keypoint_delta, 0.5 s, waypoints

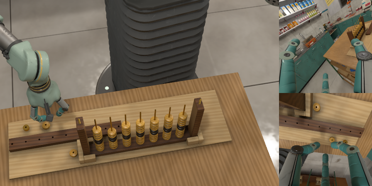R -268 1085 613, 0 100 0, -98 0 19, 35, tips 0 -25 147, 22 12 146, -22 12 146. L 508 872 779, -49 7 -87, -87 4 49, 142, tips 0 82 147, 71 -41 147, -71 -41 147. Camera 2013, 0 85 53, 100 0 0

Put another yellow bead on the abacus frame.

R470554499493501493506500506t500500500i500500500m501499500 L500500500
